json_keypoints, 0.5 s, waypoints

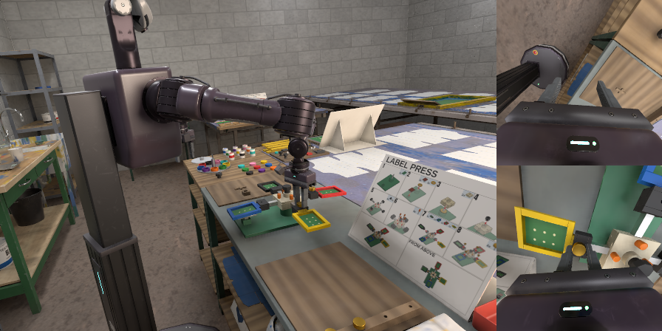R 458 -298 101, 0 0 -100, 10 99 0, 25. L 356 288 212, 0 0 -100, 100 5 0, 70. Base. Camera -350 -961 575, 63 72 -29, 73 -67 -9
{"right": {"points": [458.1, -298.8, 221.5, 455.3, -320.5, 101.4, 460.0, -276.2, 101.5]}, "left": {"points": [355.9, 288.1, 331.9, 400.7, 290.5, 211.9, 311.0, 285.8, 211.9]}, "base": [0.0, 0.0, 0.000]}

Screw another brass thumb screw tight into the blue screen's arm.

{"right": {"points": [459.0, -299.2, 232.5, 455.6, -328.9, 112.5, 462.2, -269.7, 112.5]}, "left": {"points": [355.8, 288.0, 331.9, 401.0, 290.4, 212.0, 310.8, 285.6, 211.9]}, "base": [0.1, -0.1, 0.000]}
